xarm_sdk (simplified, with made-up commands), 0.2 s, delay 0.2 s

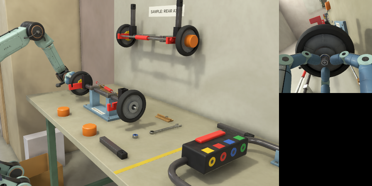R 473 -82 99, 0 -100 0, 77 0 -64, 21, tips 0 -19 132, 16 9 132, -16 9 133. Base. Camera -106 -1440 422, 58 78 -25, 81 -59 2
arm.set_servo_cartesian([472.8, -81.7, 98.8, -90.3, 50.0, 179.7])
arm.set_gripper_position(127)
arm.move_thumb(0.0, -19.0, 132.3)
arm.move_index(16.2, 9.1, 132.4)
arm.move_middle(-16.0, 9.1, 132.6)
base.move(0.0, 0.0, 0.0)

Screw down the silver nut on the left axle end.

arm.set_servo_cartesian([471.4, -80.5, 98.1, -90.1, -5.3, 179.9])
arm.set_gripper_position(128)
arm.move_thumb(0.0, -18.9, 132.3)
arm.move_index(16.3, 9.3, 132.3)
arm.move_middle(-16.2, 9.2, 132.6)
base.move(0.0, -0.2, 0.0)
